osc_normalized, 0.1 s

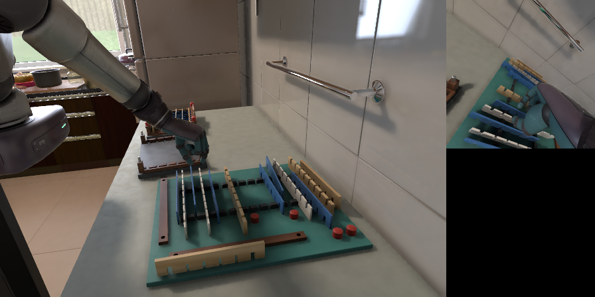R 488 43 109, 9 0 -100, 99 -10 9, 8, tips 15 30 124, 16 64 125, 6 44 74, -10 40 66, -21 39 59. Base. Camera 490 -651 437, 10 91 -40, 99 -13 -6

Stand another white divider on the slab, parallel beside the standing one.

[0.016, -0.076, -0.025, 0.000, 0.000, 0.000, 0.82, 0.000, 0.000, 0.000, 0.000, 0.000, 0.000, 0.000, 0.000, 0.000, 0.000, 0.000, 0.000, 0.000, 0.000, 0.000, 0.000, 0.000, 0.000]
